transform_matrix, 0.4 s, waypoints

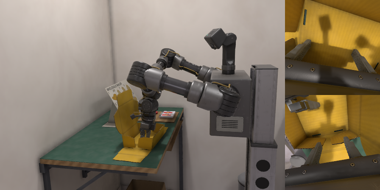R 495 -96 82, 4 -1 -100, 100 -3 4, 58. L 478 59 16, 18 -1 -98, -4 -100 0, 109. Base. Camera 97 1395 553, 27 -94 -20, -96 -27 -4
right matrix: 0.034 0.998 0.043 0.495 0.999 -0.034 -0.007 -0.096 -0.006 0.044 -0.999 0.082; gripper: 0.058
left matrix: 0.984 -0.036 0.177 0.478 -0.036 -0.999 -0.006 0.059 0.177 0.000 -0.984 0.016; gripper: 0.109
base: 0.000 0.000 0.000

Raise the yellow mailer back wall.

right matrix: 0.071 0.992 0.101 0.496 0.997 -0.070 -0.012 -0.096 -0.005 0.101 -0.995 0.064; gripper: 0.046
left matrix: 0.988 -0.070 0.139 0.478 -0.069 -0.998 -0.008 0.073 0.139 -0.002 -0.990 0.066; gripper: 0.069
